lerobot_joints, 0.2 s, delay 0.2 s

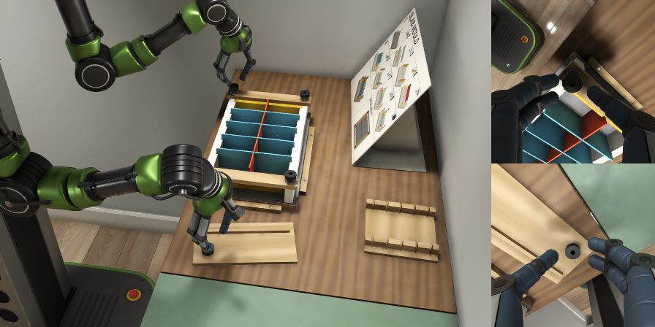R joints 1 5 106 32 -88 127, 525 -170 949, 0 -2 -100, -53 -85 1, 34, tips 0 -26 145, 12 25 147, -12 25 147. L joints 22 1 119 -9 -84 -168, 461 392 989, -5 -3 -100, 80 60 -6, 32, tips 0 25 146, 12 -24 146, -12 -24 146. Torso joints 711. Base. Camera 730 -963 1833, -13 75 -64, 99 17 0
{"right_j1.pos": 0.9, "right_j2.pos": 5.3, "right_j3.pos": 106.2, "right_j4.pos": 32.4, "right_j5.pos": -88.3, "right_j6.pos": 127.1, "right_grip.pos": 27, "right_thumb_x.pos": 0.0, "right_thumb_y.pos": -25.8, "right_thumb_z.pos": 145.3, "right_index_x.pos": 11.5, "right_index_y.pos": 25.1, "right_index_z.pos": 147.0, "right_middle_x.pos": -11.5, "right_middle_y.pos": 24.8, "right_middle_z.pos": 146.9, "left_j1.pos": 22.2, "left_j2.pos": 1.1, "left_j3.pos": 118.9, "left_j4.pos": -8.7, "left_j5.pos": -84.2, "left_j6.pos": -167.6, "left_grip.pos": 25, "left_thumb_x.pos": 0.0, "left_thumb_y.pos": 25.1, "left_thumb_z.pos": 145.7, "left_index_x.pos": 11.5, "left_index_y.pos": -24.3, "left_index_z.pos": 146.3, "left_middle_x.pos": -11.5, "left_middle_y.pos": -23.9, "left_middle_z.pos": 146.4, "t1.pos": 710.9, "forward.pos": 0.0, "left.pos": 0.0, "turn_left.pos": 0.0}

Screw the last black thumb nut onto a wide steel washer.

{"right_j1.pos": -1.4, "right_j2.pos": 2.3, "right_j3.pos": 103.7, "right_j4.pos": 34.1, "right_j5.pos": -87.3, "right_j6.pos": 120.1, "right_grip.pos": 26, "right_thumb_x.pos": 0.0, "right_thumb_y.pos": -25.7, "right_thumb_z.pos": 146.2, "right_index_x.pos": 11.5, "right_index_y.pos": 25.2, "right_index_z.pos": 146.9, "right_middle_x.pos": -11.5, "right_middle_y.pos": 24.0, "right_middle_z.pos": 146.8, "left_j1.pos": 22.1, "left_j2.pos": 1.1, "left_j3.pos": 118.8, "left_j4.pos": -8.7, "left_j5.pos": -84.2, "left_j6.pos": -167.5, "left_grip.pos": 26, "left_thumb_x.pos": 0.0, "left_thumb_y.pos": 24.3, "left_thumb_z.pos": 145.7, "left_index_x.pos": 11.5, "left_index_y.pos": -24.4, "left_index_z.pos": 146.2, "left_middle_x.pos": -11.5, "left_middle_y.pos": -24.2, "left_middle_z.pos": 146.3, "t1.pos": 710.9, "forward.pos": 0.0, "left.pos": 0.0, "turn_left.pos": 0.0}
